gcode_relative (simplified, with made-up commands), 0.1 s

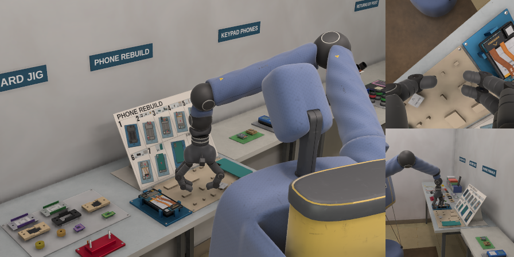R 691 -30 53, 0 0 -100, 34 94 0, 46, tips 0 -35 159, 15 33 160, -15 33 160. Base. Camera -699 555 935, 85 -34 -40, -37 -93 1

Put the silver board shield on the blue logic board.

G91 G1 X5.4 Y-8.7 Z-0.3 A0.0 B0.1 C4.1 S45.8
